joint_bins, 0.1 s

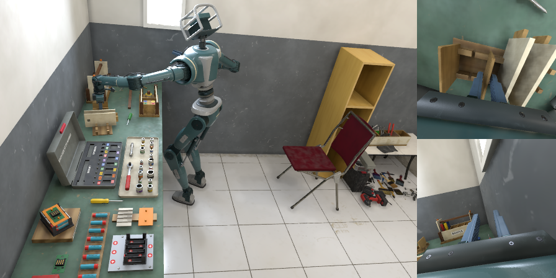R joints -48 48 29 136 -120 -10 -7, 397 -326 287, 94 29 20, 29 -96 0, 31. L joints 82 60 -98 69 91 -75 -130, 510 461 81, 0 0 -100, -65 76 0, 18. Torso joints 417. Base. Camera -745 1898 1143, 26 -79 -56, -92 -39 11

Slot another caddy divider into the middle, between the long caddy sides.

128 128 128 128 128 128 128 72 128 128 128 128 128 128 128 0 128 128 128 128
